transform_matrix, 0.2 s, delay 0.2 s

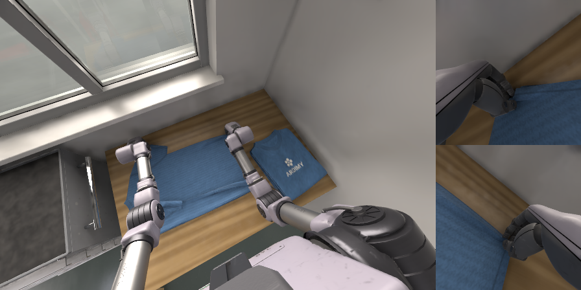R 529 -252 14, 2 0 -100, 100 -4 2, 0, tips 16 45 120, 22 59 124, 5 57 124, -12 56 121, -30 57 110. L 670 237 16, 1 0 -100, -100 4 -1, 8, tips 15 -34 124, 21 -58 125, 5 -56 125, -11 -55 122, -29 -54 110. Base. Camera 211 -24 831, 33 -16 -93, -43 -90 0
right matrix: 0.036 0.999 0.018 0.529 0.999 -0.036 -0.001 -0.252 0.000 0.018 -1.000 0.014; gripper: 0.000; thumb: 0.016 0.045 0.120; index: 0.022 0.059 0.124; middle: 0.005 0.057 0.124; ring: -0.012 0.056 0.121; little: -0.030 0.057 0.110
left matrix: -0.035 -0.999 0.005 0.670 -0.999 0.035 -0.003 0.237 0.003 -0.005 -1.000 0.016; gripper: 0.008; thumb: 0.015 -0.034 0.124; index: 0.021 -0.058 0.125; middle: 0.005 -0.056 0.125; ring: -0.011 -0.055 0.122; little: -0.029 -0.054 0.110
base: 0.000 0.000 0.000

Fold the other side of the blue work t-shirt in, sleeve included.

right matrix: 0.035 0.999 0.007 0.523 0.999 -0.035 -0.001 -0.252 0.000 0.007 -1.000 0.010; thumb: 0.019 0.068 0.107; index: 0.020 0.040 0.117; middle: 0.005 0.049 0.120; ring: -0.012 0.054 0.121; little: -0.030 0.054 0.110
left matrix: -0.035 -0.999 -0.004 0.663 -0.999 0.035 0.000 0.237 0.000 0.004 -1.000 0.011; gripper: 0.000; thumb: 0.015 -0.041 0.124; index: 0.020 -0.049 0.126; middle: 0.005 -0.048 0.125; ring: -0.011 -0.048 0.122; little: -0.029 -0.049 0.110
